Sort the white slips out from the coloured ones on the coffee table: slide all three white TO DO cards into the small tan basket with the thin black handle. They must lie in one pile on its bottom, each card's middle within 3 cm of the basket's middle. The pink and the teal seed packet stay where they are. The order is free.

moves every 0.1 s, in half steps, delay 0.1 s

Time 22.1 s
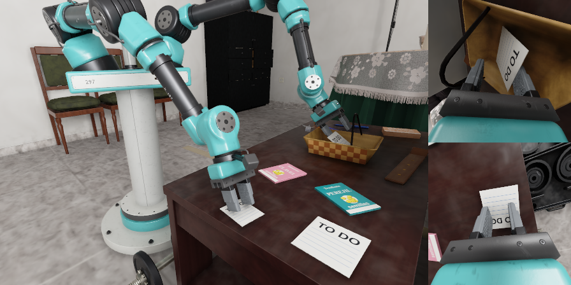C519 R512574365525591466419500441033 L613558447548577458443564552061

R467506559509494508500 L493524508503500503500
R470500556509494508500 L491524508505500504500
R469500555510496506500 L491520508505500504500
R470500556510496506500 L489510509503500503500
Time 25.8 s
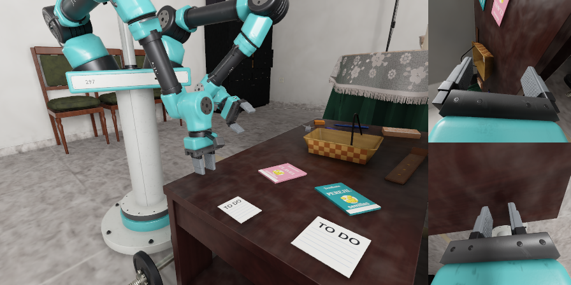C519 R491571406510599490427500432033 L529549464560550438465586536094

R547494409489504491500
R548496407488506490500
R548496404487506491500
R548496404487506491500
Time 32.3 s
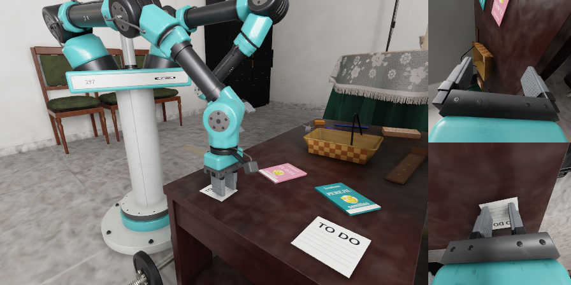C519 R504575383500600500430500429033 L529549464560550438465586536094

R501512498
R499506502
R495504506
R490504512
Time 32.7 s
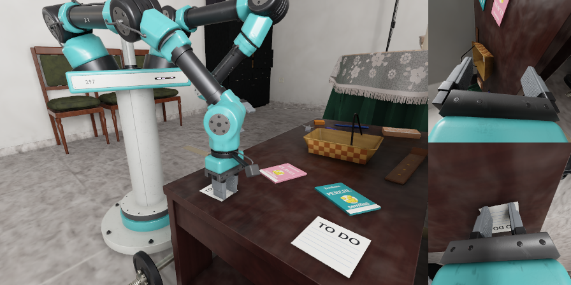C519 R504576382501600500430500429032 L529549464560550438465586536094

R486504519
R482504524
R482504527
R482504527
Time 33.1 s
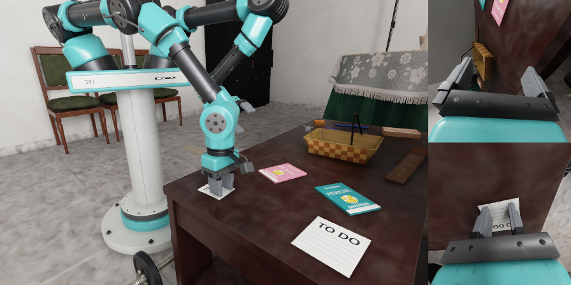C519 R501576386501600499430500429033 L529549464560550438465586536094

R479504527
R479504527
R479504527
R481504528
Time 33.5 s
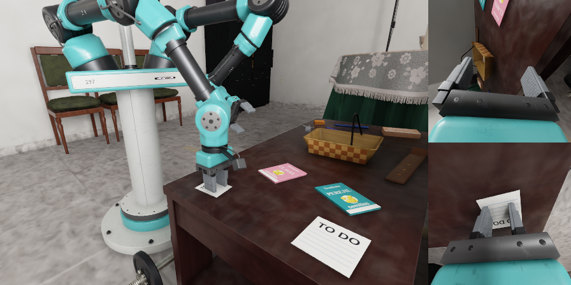C519 R497576392501600499430500429033 L529549464560550438465586536094

R481504526
R481504526502500501500
R482504524
R479504527
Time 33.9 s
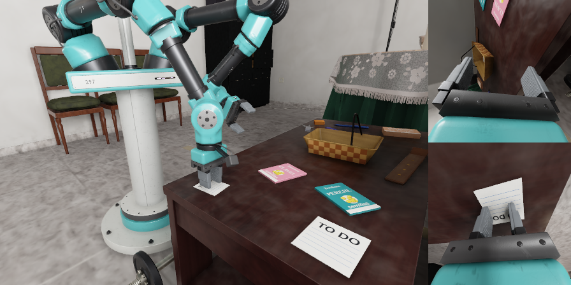C519 R494576396501600500430500429033 L529549464560550438465586536094

R481504528
R479504527
R481504526
R482504524
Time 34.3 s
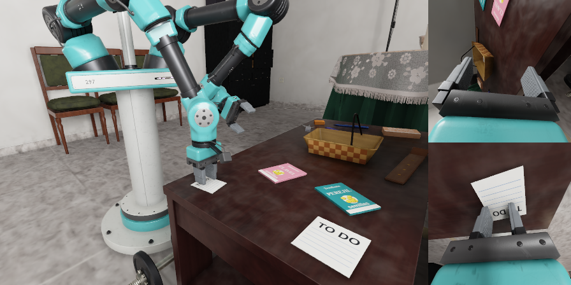C519 R490576402500600500430500429032 L529549464560550438465586536094

R485504521
R488504516
R491504511
hold
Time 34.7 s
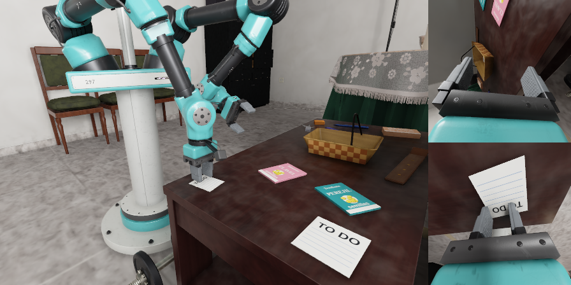C519 R488576406500600500430500429033 L529549464560550438465586536094

hold
hold
R499498502
R501492498
R509486489
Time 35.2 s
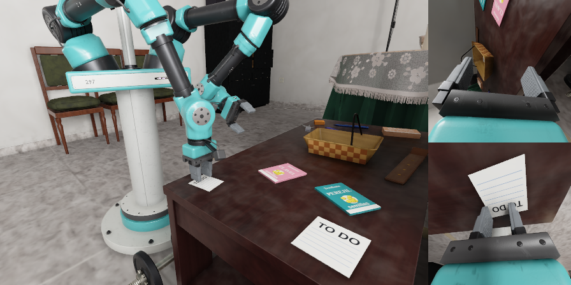C519 R487576406500600500430500429033 L529549464560550438465586536094

R515486479
R523492467
R528498458
R527502463
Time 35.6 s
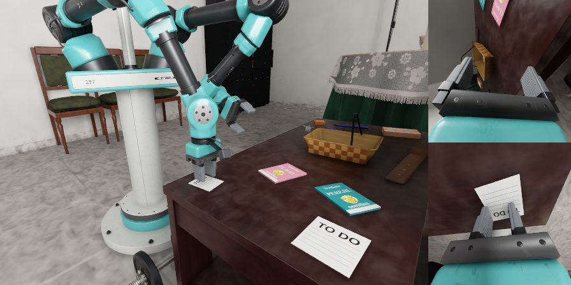C519 R491574401500600500430500429033 L529549464560550438465586536094

R523506470
R513512482
R504516493
R500516500
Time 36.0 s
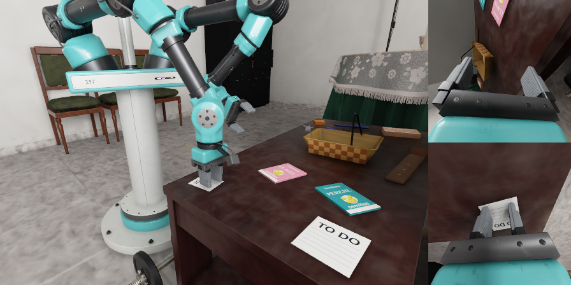C519 R495575395500600500430500429033 L529549464560550438465586536094

R500510500
R499512502
R496512505
R494512510
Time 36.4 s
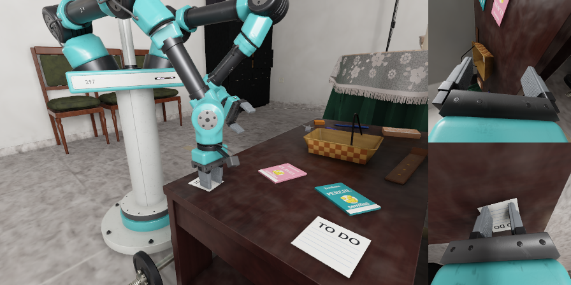C519 R495576395500600500430500429032 L529549464560550438465586536094

R490512515
R485512521
R483512522
R483512522
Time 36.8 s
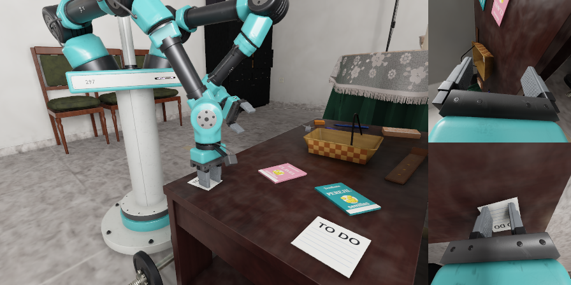C519 R493576397501600499430500429032 L529549464560550438465586536094

R483512522
R483512522
R482510524
R480510523
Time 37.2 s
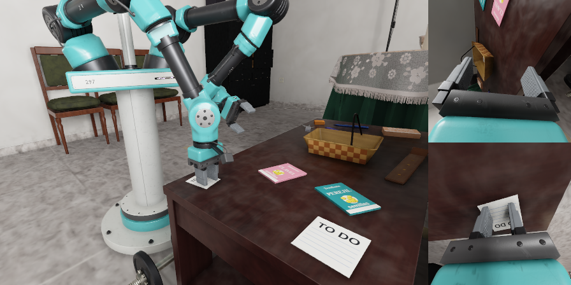C519 R491576400501600499430500429032 L529549464560550438465586536094

R482510521
R485510521
R485510521
R485510521
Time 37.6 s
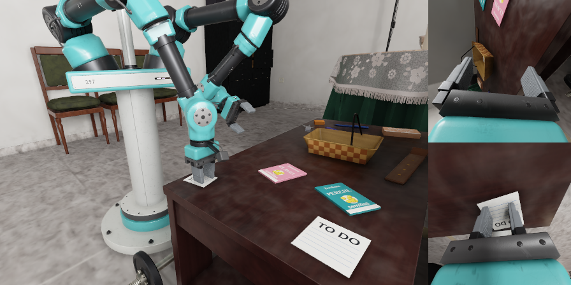C519 R489576404501600499430500429032 L529549464560550438465586536094

R483510522
R483510522
R483510522
R483510522
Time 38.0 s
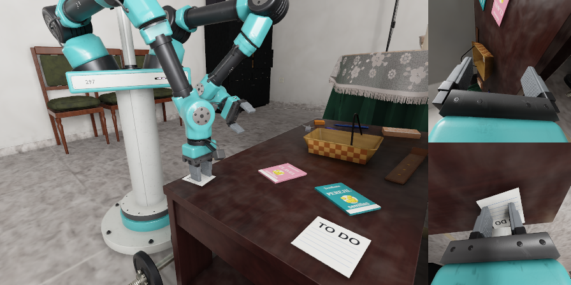C519 R487576407501600499430500429032 L529549464560550438465586536094

R485510521
R485510521
R486510519
R486510517
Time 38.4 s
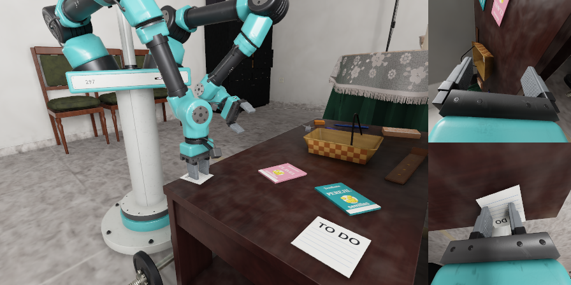C519 R485576410501600499430500429032 L529549464560550438465586536094

R488510514
hold
hold
hold
R492510509502504501500
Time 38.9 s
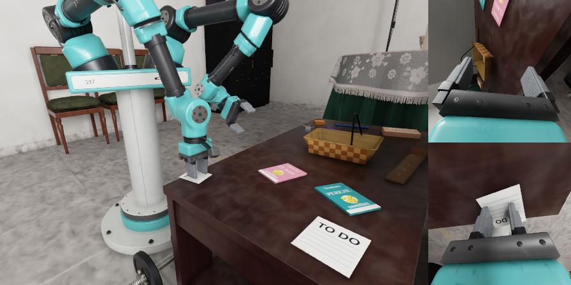C519 R484576411501600500430500429032 L529549464560550438465586536094

R490510512502506501500
R487510515502508501500
R486510517502510501500
R484510518502512501500
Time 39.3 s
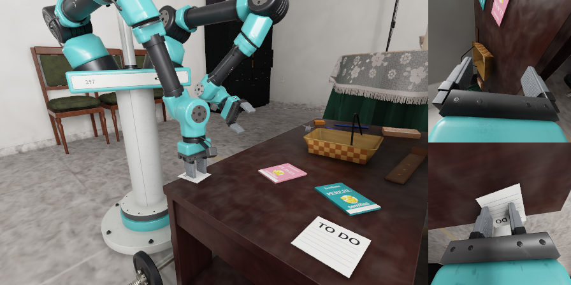C519 R482576412501600500426500432032 L529549464560550438465586536094

R484510518502512501500
R486510517502510501500
R490508515502508501500
R492504512
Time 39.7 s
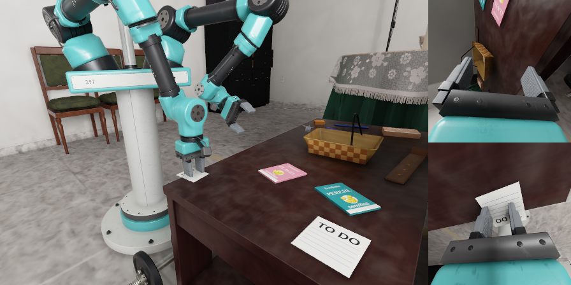C519 R481576414501600499421500439032 L529549464560550438465586536094

R493496508
R496480505
R496464499 L498502499
R484458488 L488504492500500497500
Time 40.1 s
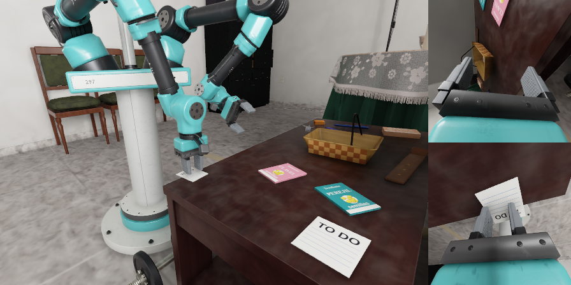C519 R480573415500600500420500439033 L529549464560550438465586536094

R466456476 L472508484498498496497
R446456461 L450516470497498497500
R431458448 L432524460495496496500
R422460440 L419526453495496493497
